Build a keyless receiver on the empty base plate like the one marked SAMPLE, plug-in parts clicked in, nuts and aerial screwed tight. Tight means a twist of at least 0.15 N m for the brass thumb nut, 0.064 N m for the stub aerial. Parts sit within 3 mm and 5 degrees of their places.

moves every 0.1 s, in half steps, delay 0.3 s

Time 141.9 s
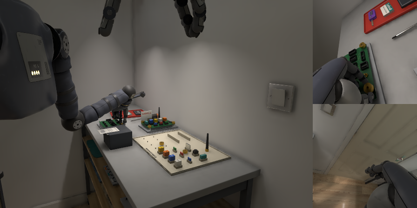C512 R493491323500600500600500505096t515488623i521606624m504606625r487607622l472604602e439475253 L449593541500600500561500421007t515469625i515438626m506457572r490460564l479461558e405567470

L497500500501608498500m500500497r500500497l500500498
L500500500500610500500
L500500500500610500500m500500497r500500497l500500498
L500500500500608497500
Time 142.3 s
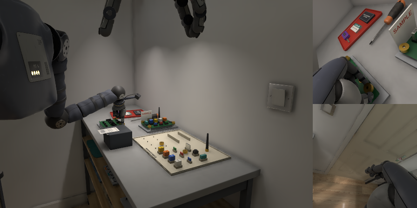C512 R493491323500600500600500505096t515488623i521606624m504606625r487607622l472604602e439475253 L449593542500600500494500400006t515469625i515438626m507456569r490460561l479460555e382563472

L501500498500604497500
L500498500498598499500m500500497r499499498l500499498
L498500499498592499500
L498500499498588499500e505442559
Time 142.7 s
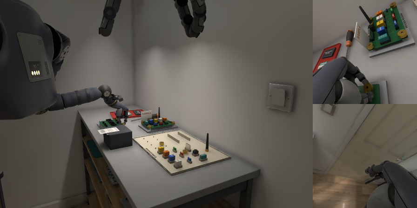C512 R493491323500600500600500505096t515488623i521606624m504606625r487607622l472604602e439475253 L449593542499600501423500437006t515468624i515437626m507456566r491460558l479460553e362546485

L500500500498588499500m500499499r500498499l500499499
L500500500498592499500
L500500497500598500500
L500500497500606500500
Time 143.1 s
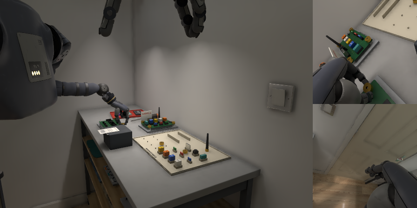C512 R493491323500600500600500505096t515488623i521606624m504606625r487607622l472604602e439475253 L449594542500600500400500492006t514468624i515437626m507456564r490459557l478459551e360534496

L501500498500610500500
L501500496500610500500
L501500496500610500500
L500500497500610500500t503487496i502512496
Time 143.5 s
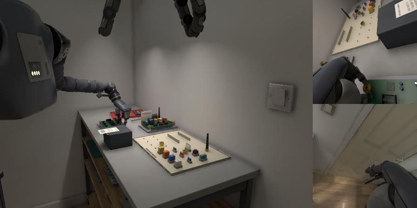C512 R493491323500600500600500505096t515488623i521606624m504606625r487607622l472604602e439475253 L449594542500600500422500563007t514468624i515438626m507455563r490457556l478458551e373530507

L498498499502608501500t503485496i502512496
L498498499502608501500t503486496i502511496
L498500499500610500500t501491498i501507498
L498498499500604500500t501492498i501506498l500500501e540480507
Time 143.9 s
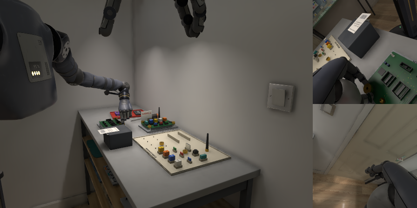C512 R493491323500600500600500505096t515488623i521606624m504606625r487607622l472604602e439475253 L449593541501600500505500600007t515469625i515439626m507455563r490457556l478458551e398523517

L498498499500568503500i501507498m500500501r500500501
Lt500490497i501509497
L498500499500504500500
Lt500493498i501507498
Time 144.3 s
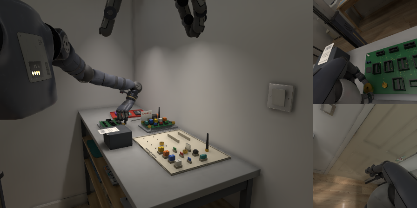C512 R493491323500600500600500505096t515488623i521606624m504606625r487607622l472604602e439475253 L449593541500600500568500573008t516469625i515438626m507455563r490457556l478458551e407520519

Lt501494499i501505499
L498498499t500498500i500502500
L498496499500498500500t500501500i500499500e501486506
L497490500500486500500t501501500i500498500e497476510
L496484502500468500500t501502500i500497500e488476509
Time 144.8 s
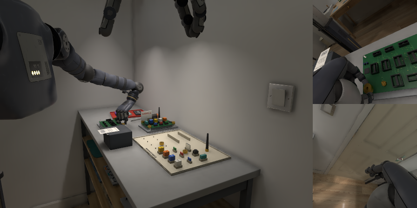C512 R493491323500600500600500505096t515488623i521606624m504606625r487607622l472604602e439475253 L449593541500600500570500572008t515470625i515438626m507455564r490458557l478458552e407520519

L496490499498440499500t500504500i499496500
L500496500498416499500i500496500m500502503r500500502l501502502
L500500500500408500500m500502504r500503504l500501503e456492502
L500500500500410500500m500502505r500502506l501502505
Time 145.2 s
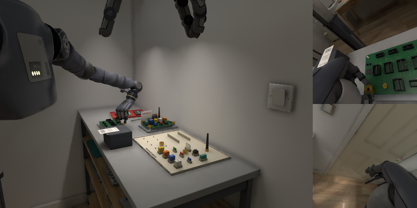C512 R493491323500600500600500505096t515488623i521606624m504606625r487607622l472604602e439475253 L449591541500600500556500583012t516472625i515435626m507455564r490458557l478458552e405516520

L500500500500412500500m499500506r500500504l501501504
L500500500500412500500m499498504r500500504l501501504
L500500500500410500500t500499500m500499504l500500502
L499500502500404500500r500500502l500500502
